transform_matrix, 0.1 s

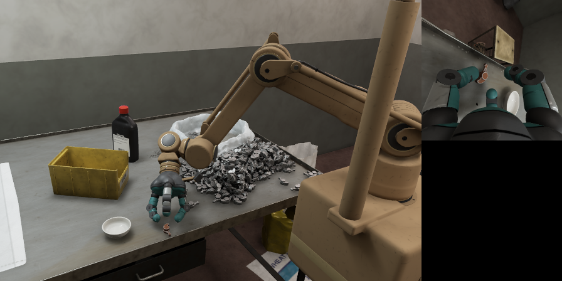R 318 513 50, -72 38 -58, 15 90 41, 48, tips 0 -35 120, 30 17 120, -30 17 120. Camera -459 860 680, 77 -47 -42, -50 -86 5
matrix: -0.674 0.148 -0.724 0.318 -0.209 0.901 0.379 0.513 0.709 0.407 -0.576 0.050; gripper: 0.048; thumb: 0.000 -0.035 0.120; index: 0.030 0.017 0.120; middle: -0.030 0.017 0.120

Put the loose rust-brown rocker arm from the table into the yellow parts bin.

matrix: -0.674 0.149 -0.723 0.306 -0.209 0.901 0.380 0.519 0.708 0.407 -0.577 0.037; gripper: 0.049
